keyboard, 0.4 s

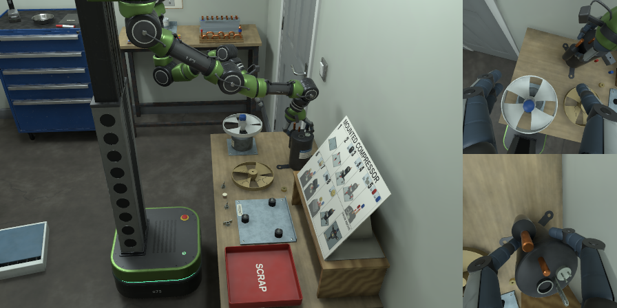R 311 1049 1604, 26 96 12, 96 -27 5, 55, tips 0 -37 145, 12 22 144, -12 49 147. L 117 917 1703, 51 85 12, 24 0 -97, 120, tips 0 69 146, 12 -68 147, -12 -68 147. Base. Camera 2017, 0 59 81, 100 -1 0

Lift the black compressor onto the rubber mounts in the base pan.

R> d5 s1 e6 x11 thumb 0 -6 1 index 0 3 1 middle 0 4 1
